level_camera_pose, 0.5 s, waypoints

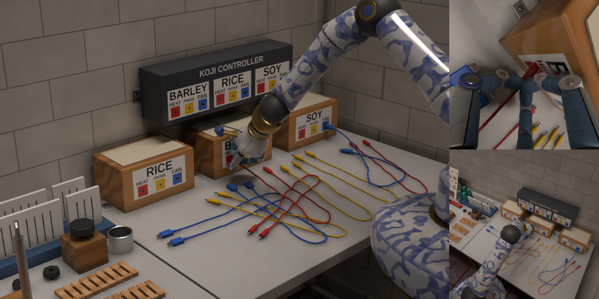R 21 701 1603, -36 77 52, 50 -32 81, 1, tips 0 -10 132, 2 2 129, -9 8 134. Base. Camera 1548, -1 38 92, 100 1 0
R505675651464577552550468581001t500500500i500500500m500500500 B500500500

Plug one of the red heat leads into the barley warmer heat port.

R506675650464577552550468581000t500510494i495496495m512489490
